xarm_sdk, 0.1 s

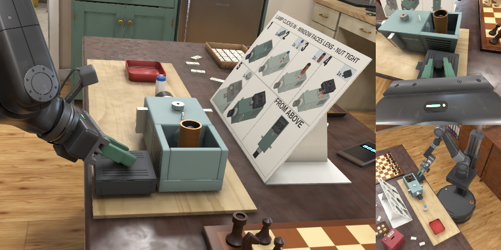R 331 -371 71, 80 -17 -57, -21 -98 0, 25. Base. Camera -54 -907 443, 64 65 -42, 74 -66 12
arm.set_servo_cartesian([331.0, -371.2, 71.0, -179.6, -55.3, -12.5])
arm.set_gripper_position(192)
base.move(0.0, 0.0, 0.0)

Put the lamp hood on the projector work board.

arm.set_servo_cartesian([330.7, -371.0, 67.6, -179.6, -55.3, -12.4])
arm.set_gripper_position(95)
base.move(0.0, -0.1, 0.0)
